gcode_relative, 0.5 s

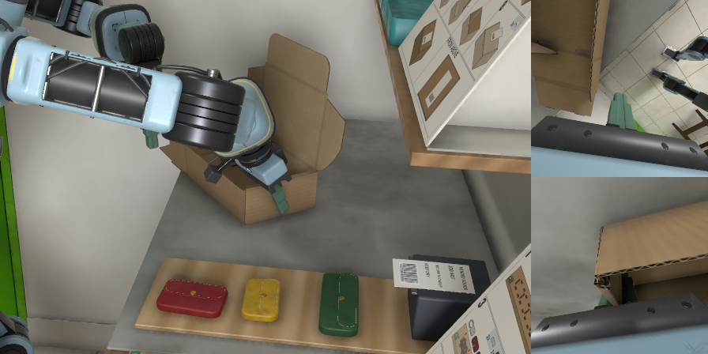R 577 -115 26, 44 7 -89, -20 98 -2, 9. L 394 136 68, 8 1 -100, -98 -18 -8, 0. Base. Camera 78 -1292 694, 33 84 -43, 94 -35 4

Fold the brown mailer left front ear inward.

T1 G91 G1 X0.0 Y0.0 Z0.0 A0.0 B0.0 C0.0 S0.0
T2 G91 G1 X44.8 Y7.6 Z-20.7 A0.2 B0.0 C0.8 S45.8
